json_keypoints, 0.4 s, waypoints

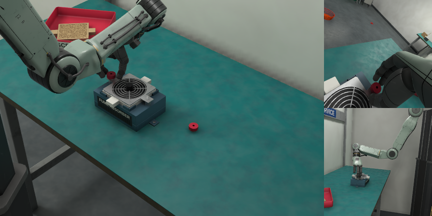R 511 -120 101, 0 0 -100, 11 99 0, 32, tips 19 31 149, 30 82 150, 8 82 150, -13 49 80. Base. Camera -693 -530 992, 76 16 -63, 21 -98 1
{"arm": {"points": [510.7, -120.2, 221.0, 508.0, -146.0, 101.0, 513.7, -94.4, 101.0], "thumb": [18.9, 30.6, 148.6], "index": [30.4, 81.7, 149.5], "middle": [7.8, 81.6, 149.8], "ring": [-13.3, 48.6, 79.7]}, "base": [0.0, 0.0, 0.000]}

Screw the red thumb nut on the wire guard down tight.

{"arm": {"points": [511.5, -120.4, 220.2, 506.9, -140.1, 100.2, 515.5, -100.6, 100.2], "thumb": [19.6, 36.6, 148.6], "index": [30.4, 75.4, 149.5], "middle": [7.8, 75.1, 149.8], "ring": [-13.2, 48.6, 79.8]}, "base": [0.3, 0.0, 0.000]}
